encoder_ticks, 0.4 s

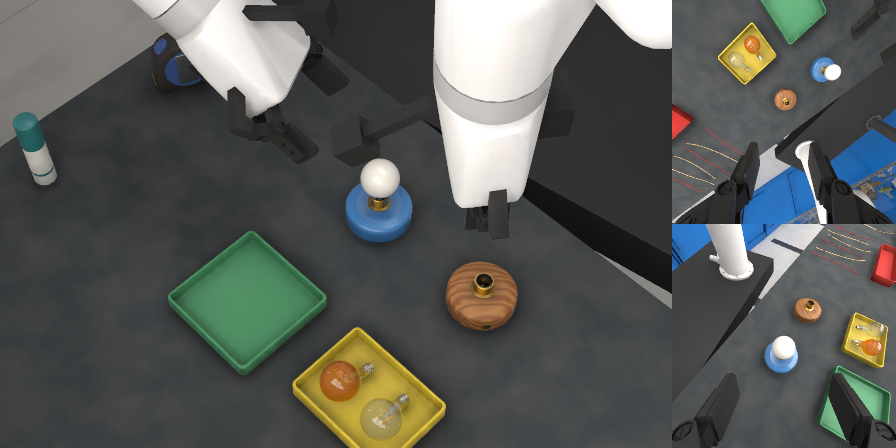R joints 53 -12 -25 144 58 51 -123, 357 -24 137, -18 72 -67, 94 32 9, 89. L joints 49 -10 -28 106 2 91 -27, 429 191 286, -17 -5 -98, -73 -66 17, 52. Camera 895 402 969, -45 -33 -83, -59 81 -1
2651,1913,1764,3682,2707,2623,645,89,2601,1931,1725,3253,2066,3089,1739,52

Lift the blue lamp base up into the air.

2661,2015,1717,3691,2928,2717,507,89,2577,1997,1711,3221,2096,3095,1840,52
